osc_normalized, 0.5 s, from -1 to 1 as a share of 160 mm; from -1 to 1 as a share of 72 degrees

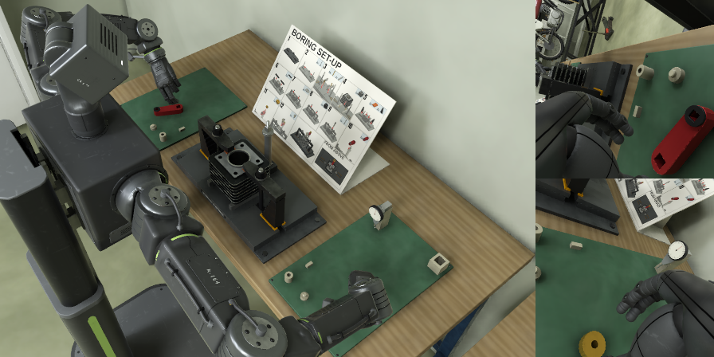R 375 -457 66, 0 0 -100, 71 70 0, 44, tips 12 11 104, 20 68 106, 5 68 105, -8 33 55, -18 33 50. L 413 384 66, 34 -16 -93, 42 91 0, 41, tips 13 -13 104, 20 -66 105, 5 -66 105, -8 -34 55, -18 -32 50. Base. Camera -138 -800 1162, 40 51 -76, 79 -61 0

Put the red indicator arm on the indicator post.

[0.000, 0.000, 0.000, 0.000, 0.000, 0.000, -0.10, 0.000, 0.000, 0.000, 0.000, 0.000, 0.000, 0.000, 0.000, 0.000, 0.000, 0.000, 0.000, 0.000, 0.000, 0.000, 0.002, -0.004, -0.264, 0.003, 0.006, 0.000, 0.26, -0.001, -0.033, 0.000, 0.000, 0.031, 0.000, 0.000, 0.037, 0.000, 0.000, 0.000, 0.000, 0.000, 0.000, 0.000, 0.000, 0.000, 0.000]
